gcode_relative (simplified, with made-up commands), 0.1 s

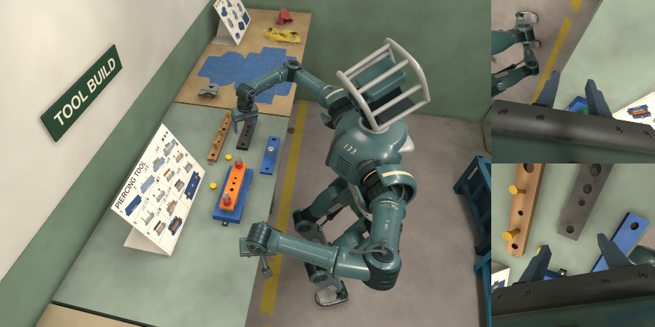R 433 -340 120, 3 -8 -100, -96 -27 -1, 76. L 469 296 142, -2 -26 -97, 100 -8 0, 42. Base. Camera 553 790 1122, -7 -67 -74, -99 12 -2

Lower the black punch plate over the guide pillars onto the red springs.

T1 G91 G1 X-5.5 Y-19.5 Z-8.8 A1.0 B0.3 C-7.5 S75.8
